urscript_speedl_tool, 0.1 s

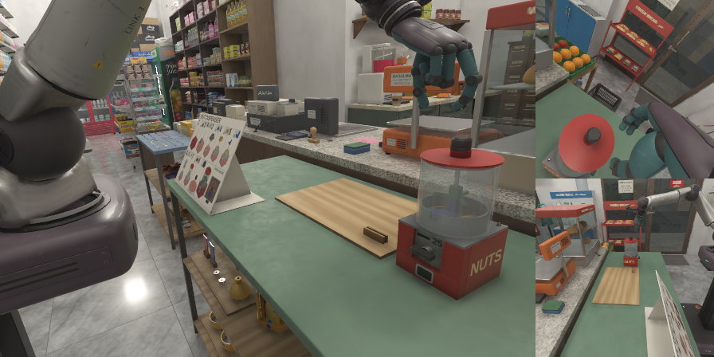R 280 59 527, 10 99 4, 54 -2 -84, 44, tips 15 18 124, 23 76 126, 6 77 126, -10 40 66, -21 40 60. Base. Camera 391, -2 31 95, 100 7 0

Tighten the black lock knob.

speedl(in_tool([0.076, 0.046, 0.048, 0.08, -0.22, -0.53]), a=5)
rq_move(139)
set_thumb([0.000, 0.000, 0.000])
set_index([0.000, 0.000, 0.000])
set_middle([0.000, 0.000, 0.000])
set_ring([0.000, 0.000, 0.000])
set_little([0.000, 0.000, 0.000])
set_base([0.000, 0.000, 0.00])
